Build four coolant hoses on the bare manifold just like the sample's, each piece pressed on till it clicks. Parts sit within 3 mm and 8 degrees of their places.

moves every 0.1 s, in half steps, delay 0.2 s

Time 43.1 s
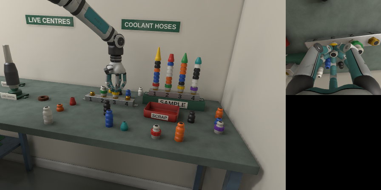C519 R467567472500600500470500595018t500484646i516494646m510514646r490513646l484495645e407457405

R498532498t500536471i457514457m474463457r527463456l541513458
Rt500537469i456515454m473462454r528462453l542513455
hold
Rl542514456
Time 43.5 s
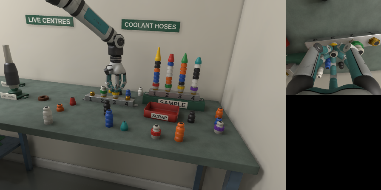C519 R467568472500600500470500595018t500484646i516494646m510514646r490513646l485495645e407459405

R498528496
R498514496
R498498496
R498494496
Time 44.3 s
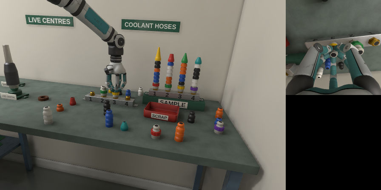C519 R467568472500600499470501595018t500484646i516495646m510514646r490513646l485495645e407457405

Rt500491497i506498498m503504498r498503498l491497499
Rt500487496i509497499m506508499r495508499
Rt500487496i510498499m506508499l490498499
Rt500486500i510498499m506508499r495509499l490498499
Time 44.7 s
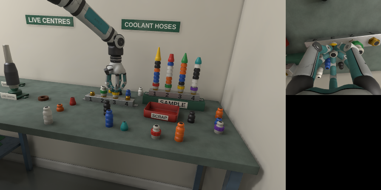C519 R467568472500600500470500595025t500478643i519493644m511517644r488516644l480493644e407457405

Rt500495503i509497501m506508501r494509501l492497501
R498500498t500500504i505498502m503504502r496505502l496498502
Rt500503503i502499503m502501503r498502502l499499503
Rm500499502
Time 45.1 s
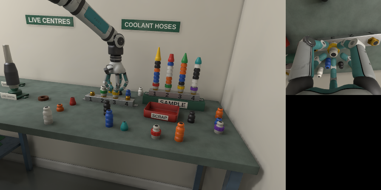C519 R467567472500600500470500595048t500467645i530490645m518526645r482525645l471491644e407457405

Rt500501501
hold
hold
Rr500499501
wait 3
R500496496
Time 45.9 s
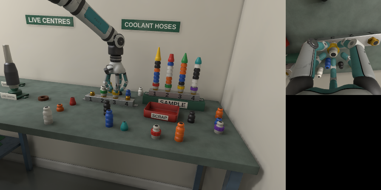C519 R467567472500600500470500595046t500470647i530490647m518525647r482525647l471491646e407457405

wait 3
R498476496t500501500i499501500m499499500r501499500l501500500
R503454490
R516452468
R532468442i499500500
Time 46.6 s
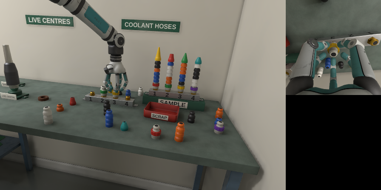C519 R467564472500600500470500595045t500470647i529491647m518525647r482524647l471491646e406453404

R547488422500498500500
R556502411
R557510405500498500500
R557510405500498500500
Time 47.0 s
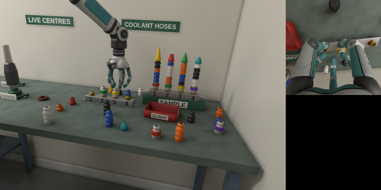C519 R475559459500600500469500595043t500470647i528491647m517524647r483524647l472491646e411447396

R557510405498498500500
R557512403498498500500
R557512403500496500500
R557512405
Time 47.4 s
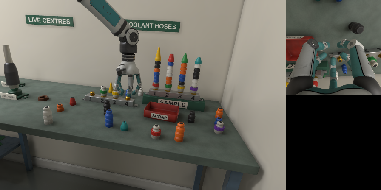C519 R488562438500600500468500595043t500470647i528491647m517524647r483524647l472491646e418446387

R560510407500498498500
R559510405500498498500
R557512405
R556512407500498500500
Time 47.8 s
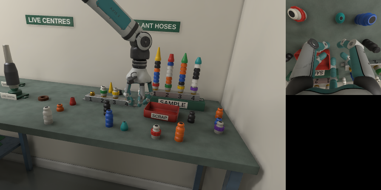C519 R502565418500600500466500594043t500470647i528491647m517524647r483524647l472491646e425449377

R550510414
R544510424
R532516444500498498500
R520520463
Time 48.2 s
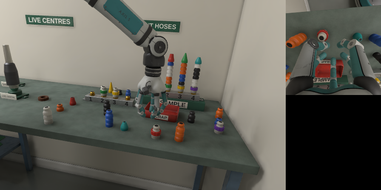C519 R514568399499600501465499594043t500470647i528491647m517524647r483524647l472491646e430456368

R508512483
R501502494
hold
hold
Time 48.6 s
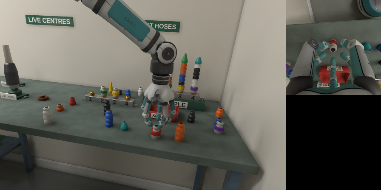C519 R518571392500600501464499593043t500470647i528491647m517524647r483524647l472491646e432459366

hold
R500522498t500502500i498500500m499499500r502498500l501500500
R500542498t500505500i495501500m497496500r504496500l504501500
R498534498t500505500r504495500
Rt500505500i495502500m497496500r503495500l504502500
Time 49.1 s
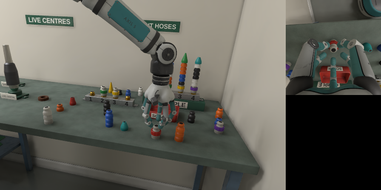C519 R518575392500600500464500593041t500471647i527491647m517524647r483523647l472491646e433463366

Rt500505500i495502500m497496500r503495499l504502500
Rt500505500i495502500m497496500r503495499l504502500
Rt500505500i495502500m497496500r503495500l504501500
Rt500505500i495502500m497496500r503496500l505501500
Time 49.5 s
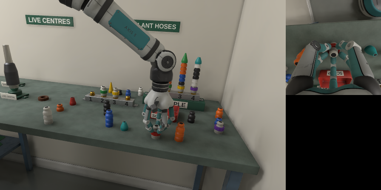C519 R518577392500600500464500593030t500477647i522493647m514519647r487518647l476492646e433464366

Ri495502500m497495500r502498500
Rt500500499i499500499m498497499r500500499l505501500
Ri500500499m500499499l505502500
Rt500509496i488504494m493490494r508490494l509503495
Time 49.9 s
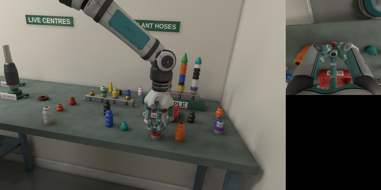C519 R518577392500600500464500593022t500481648i519494648m511516648r489515648l481494647e433464366

Rt500524486i468510479m481474479r519474479l527509480
Rt500530480i461513468m476467468r523468469l535512469
R498494498i463512469m477468469r523469470l534511471
R494476503t500528481r523470471l533511472
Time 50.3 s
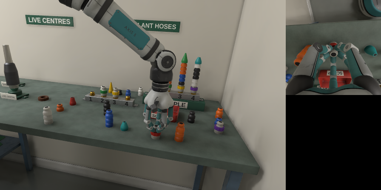C519 R518577392500600500464500593019t500483646i517494647m510514647r490513646l484495646e433464366

R489458509i464512470
R473456525
R453466544500498500500
R437472562498496500500
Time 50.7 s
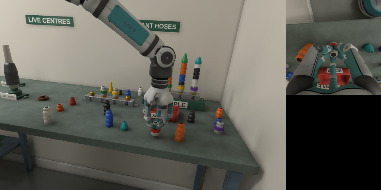C519 R516572394500600500464500593018t500483646i516495646m510514646r490513646l484495646e431457367

R429474569498496500500
R426474571500494502500
R428474571502494502500
R428474571500494500500
